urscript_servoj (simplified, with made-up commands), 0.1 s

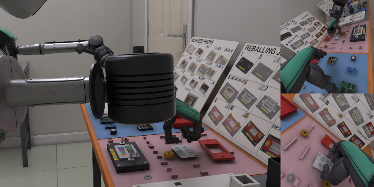R joints 113 21 -96 100 56 -79 84, 587 30 21, -1 0 -100, 100 0 -1, 10, tips 18 29 106, 17 65 108, 6 43 74, -10 41 66, -22 39 60. L joints 114 97 -92 111 132 -60 -44, 479 321 89, 0 -30 -96, -63 75 -23, 96, tips 15 12 123, 21 -106 124, 4 -106 125, -13 -107 122, -28 -104 102. Torso joints 99. Base. Camera 276 -734 335, 24 95 -21, 97 -25 0
right: servoj([1.9751, 0.3656, -1.6797, 1.7376, 0.9750, -1.3763, 1.4649])
right: rq_move(229)
right: set_thumb([0.018, 0.029, 0.106])
right: set_index([0.017, 0.065, 0.108])
right: set_middle([0.006, 0.043, 0.074])
right: set_ring([-0.010, 0.041, 0.066])
right: set_little([-0.022, 0.039, 0.060])
left: servoj([1.9951, 1.6903, -1.5999, 1.9310, 2.3039, -1.0527, -0.7690])
left: rq_move(0)
left: set_thumb([0.015, 0.012, 0.123])
left: set_index([0.021, -0.106, 0.124])
left: set_middle([0.004, -0.106, 0.125])
left: set_ring([-0.013, -0.107, 0.122])
left: set_little([-0.028, -0.104, 0.102])
set_torso([0.099])
set_base([0.000, 0.000, 0.0000])

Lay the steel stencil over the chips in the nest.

right: servoj([1.9662, 0.3663, -1.6863, 1.7436, 0.9578, -1.3708, 1.4785])
right: set_little([-0.021, 0.039, 0.059])
